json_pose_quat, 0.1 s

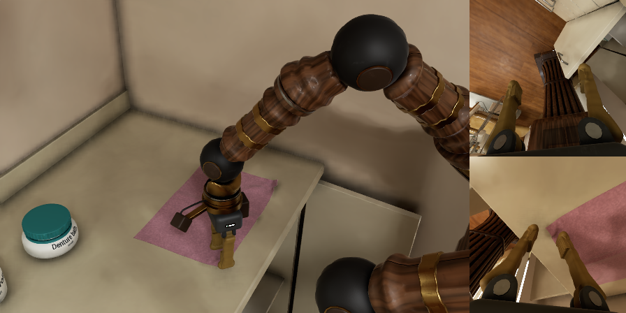R 442 -378 942, 0 0 -100, 1 -100 0, 34. L 430 -4 1034, 0 0 -100, 0 -100 0, 100. Camera 649 262 1631, -27 -77 -58, -95 32 2
{"right": {"position": [0.442, -0.378, 0.942], "rotation": [0.001, 1.000, 0.004, -0.002], "gripper": 0.034}, "left": {"position": [0.430, -0.004, 1.034], "rotation": [0.002, -1.000, 0.000, 0.001], "gripper": 0.100}}

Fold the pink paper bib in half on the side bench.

{"right": {"position": [0.443, -0.379, 0.938], "rotation": [0.001, 1.000, 0.003, -0.001]}}
